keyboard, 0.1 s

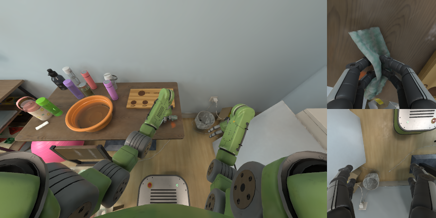R 391 697 306, 0 100 0, -100 0 1, 126, tips 18 -74 147, 18 74 147, -18 74 147, -18 -74 147. L 17 717 443, 0 100 0, -33 0 94, 0, tips 19 2 146, 18 -12 146, -18 -8 147, -18 6 147. Base. Head 0 53. Camera 1482, 0 80 60, 100 0 0

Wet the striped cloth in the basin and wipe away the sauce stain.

L> d5 s14
